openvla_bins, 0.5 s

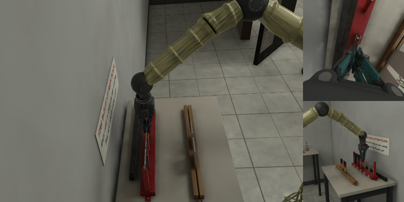R -20 112 1240, 7 78 62, 100 -5 -6, 3. Base. Camera 1009, -7 -77 -63

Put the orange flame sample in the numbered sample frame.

128 126 127 128 128 128 85 128 128 128
